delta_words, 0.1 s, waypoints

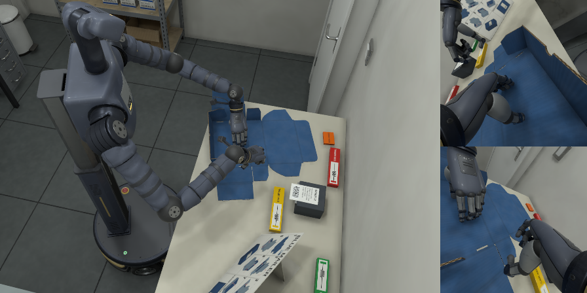R 150 1349 895, 8 100 6, 76 -10 64, 28, tips 16 17 107, 16 77 107, 6 44 74, -10 40 66, -21 39 60. L 80 1420 1079, 1 100 1, -13 -1 99, 73, tips 14 -9 126, 21 -99 126, 4 -97 125, -12 -100 122, -27 -98 106. Base. Camera 1437, 1 81 59, 100 -1 0

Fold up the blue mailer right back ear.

R right 2 down 2 away 2 tipaway 0 close 1t501500500i499500500m500500500r500500500l500500499 L left 3 down 18 away 9 tipnear 1 tipleft 1 open 14t501514499i500500499m500499501r500499500l499499499 B500500500
